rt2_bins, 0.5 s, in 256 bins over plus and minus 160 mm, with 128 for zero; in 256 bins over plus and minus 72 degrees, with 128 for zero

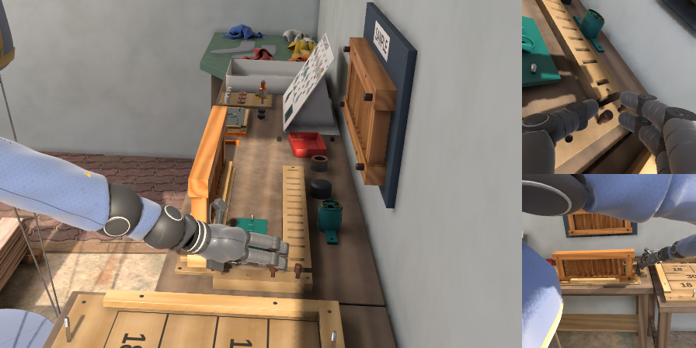R 900 -425 45, 72 49 -50, 70 -54 47, 27, tips 0 -25 176, 15 24 178, -15 24 178. Base. Camera 909 -1468 698, -3 91 -41, 100 5 4

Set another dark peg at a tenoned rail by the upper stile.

0 128 128 122 128 128 128 239 128 134 128 128 121 128 128 119 128 128 128 128
